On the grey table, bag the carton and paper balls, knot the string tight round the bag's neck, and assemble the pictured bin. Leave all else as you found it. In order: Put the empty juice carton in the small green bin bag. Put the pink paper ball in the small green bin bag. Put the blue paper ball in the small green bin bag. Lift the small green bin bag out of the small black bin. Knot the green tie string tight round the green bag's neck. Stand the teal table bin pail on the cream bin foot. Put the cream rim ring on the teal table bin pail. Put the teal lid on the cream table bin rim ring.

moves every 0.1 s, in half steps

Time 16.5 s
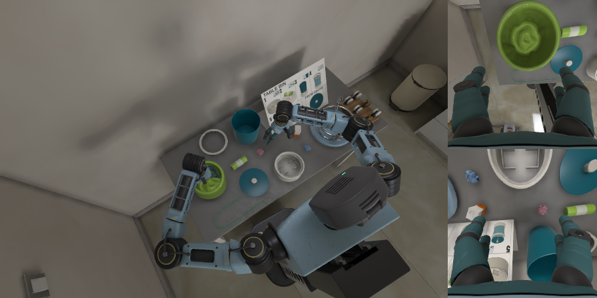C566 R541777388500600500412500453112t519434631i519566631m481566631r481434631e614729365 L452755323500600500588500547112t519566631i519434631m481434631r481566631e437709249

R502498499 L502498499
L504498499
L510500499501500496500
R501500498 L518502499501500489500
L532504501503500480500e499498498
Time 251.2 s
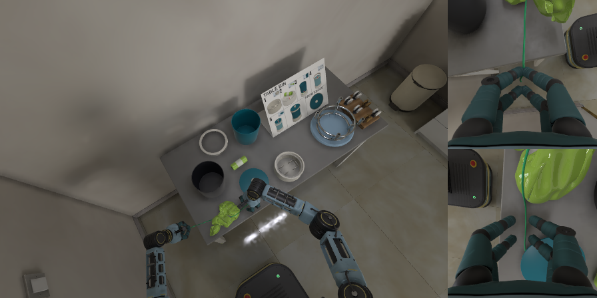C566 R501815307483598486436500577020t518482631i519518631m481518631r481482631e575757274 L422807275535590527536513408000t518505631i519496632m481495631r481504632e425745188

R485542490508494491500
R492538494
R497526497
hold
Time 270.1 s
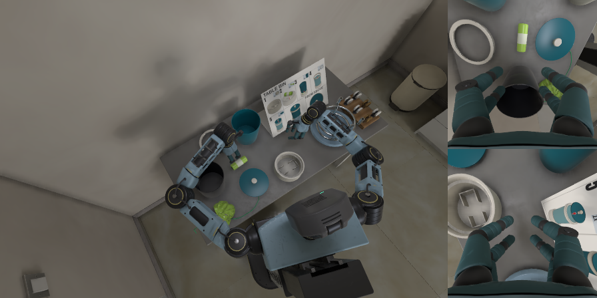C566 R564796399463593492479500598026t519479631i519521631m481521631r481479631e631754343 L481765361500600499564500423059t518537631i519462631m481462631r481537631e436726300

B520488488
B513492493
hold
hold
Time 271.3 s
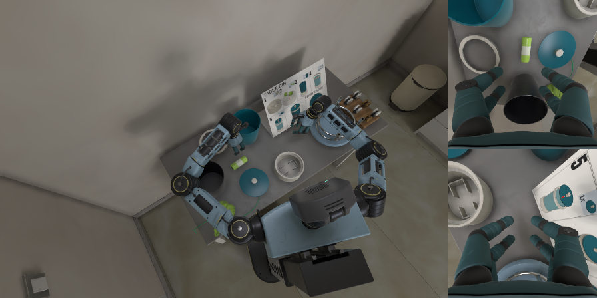C566 R570796405463593493482500598026t519479631i519521631m481521631r481479631e635754347 L485765369500600500562500422059t518537631i519462631m481462631r481537631e439726309

hold
L505536496
L508572493
L509598489500502500500
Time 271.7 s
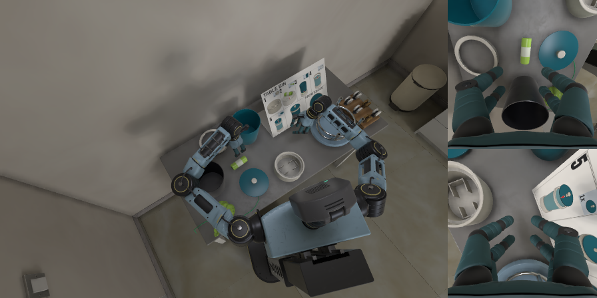C566 R570796405463593493482500598026t519479631i519521631m481521631r481479631e635754347 L486773368500600499562500422059t518537631i519462631m481462631r481537631e439728309

L509604489
L509604489
L512604490502502499500
L512604490e505536496
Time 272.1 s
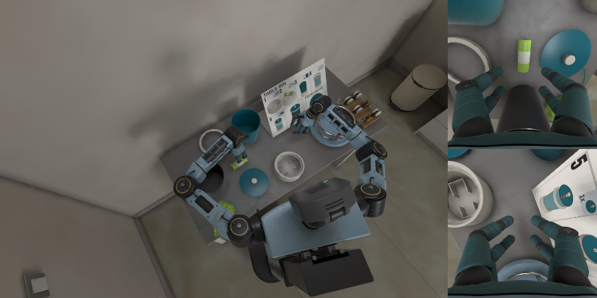C566 R570796405463593493482500598026t519479631i519521631m481521631r481479631e635754347 L488792367500600499561500421059t518537631i519462631m481462631r481537631e439736308

L512598490502502499500
L508568491
L505534494
hold
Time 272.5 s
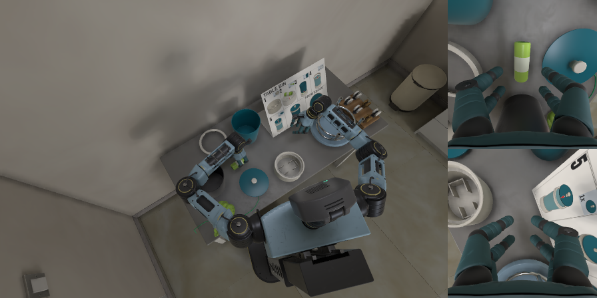C566 R570796405463593493482500598026t519479631i519521631m481521631r481479631e635754347 L489803366500600500561500421059t518537631i519462631m481462631r481537631e440740308

hold
L499498498
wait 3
L498498501
hold
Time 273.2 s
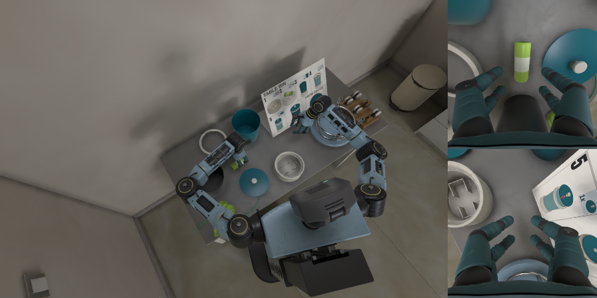C566 R570796405463593493482500598026t519479631i519521631m481521631r481479631e635754347 L489803366500600500561500421059t518537631i519462631m481462631r481537631e440740307

hold
hold
hold
L502526499501506502500
L502550501501508502500
